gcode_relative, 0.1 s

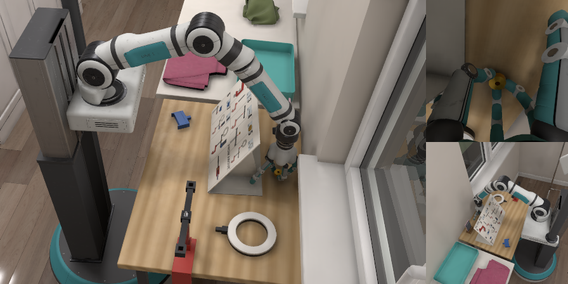R 666 -57 816, 0 0 -100, 74 -67 0, 22, tips 0 -18 145, 105 -34 136, 12 16 145, -12 15 145, -105 -34 136. Base. Camera 406 -1100 2045, 1 69 -72, 100 3 4

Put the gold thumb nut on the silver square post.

G91 G1 X0.0 Y0.0 Z0.0 A0.0 B0.0 C0.0 S7.1
M100 (index) -1.6 0.5 0.9
M100 (little) 1.7 0.5 0.9
